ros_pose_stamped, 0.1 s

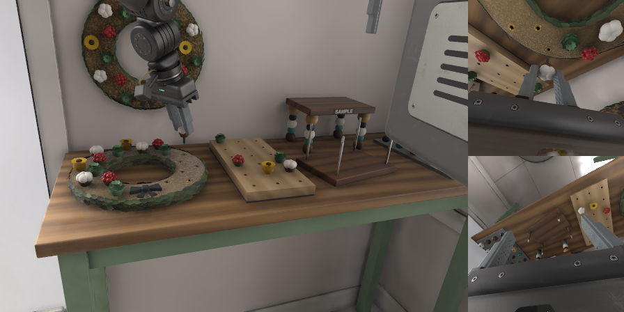R 456 -14 334, 0 0 -100, 0 100 0, 110. L 642 367 95, 24 -24 -94, 70 71 0, 28. Camera -120 323 328, 92 -10 -37, -8 -100 5
right_pose: {position: {x: 0.4564, y: -0.0145, z: 0.3343}, orientation: {x: 0.000, y: 1.000, z: 0.000, w: 0.000}}
right_gripper: {position: 0.1100}
left_pose: {position: {x: 0.6418, y: 0.3671, z: 0.0953}, orientation: {x: 0.373, y: 0.911, z: -0.066, w: 0.161}}
left_gripper: {position: 0.0276}

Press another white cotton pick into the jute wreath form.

right_pose: {position: {x: 0.4567, y: -0.0144, z: 0.3341}, orientation: {x: 0.000, y: 1.000, z: 0.000, w: 0.000}}
left_pose: {position: {x: 0.6420, y: 0.3673, z: 0.0650}, orientation: {x: 0.377, y: 0.910, z: -0.067, w: 0.161}}
left_gripper: {position: 0.0186}
